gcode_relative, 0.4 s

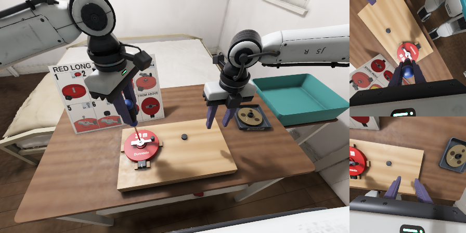R 426 -199 947, 0 0 -100, 1 -100 0, 48. L 441 81 1019, 0 0 -100, -90 43 0, 29. Base. Head -8 50. Camera 146 -11 1346, 64 -9 -77, -14 -99 0

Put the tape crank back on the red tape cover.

T2 G91 G1 X-0.1 Y0.0 Z0.7 A0.2 B0.2 C45.3 S21.0
